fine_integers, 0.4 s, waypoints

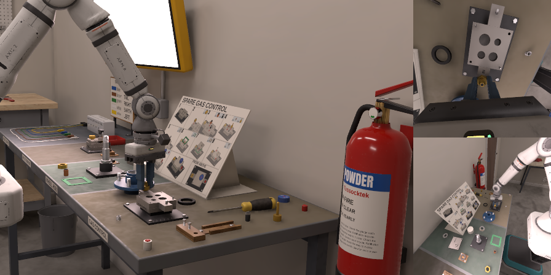R 497 -112 63, 0 0 -100, -96 -27 0, 21. Camera -104 -1396 465, 52 83 -18, 85 -52 3
49670,-11175,6298,-24960,19004,-15,2091

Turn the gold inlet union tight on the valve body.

49676,-11170,6275,-13624,28269,-43,0
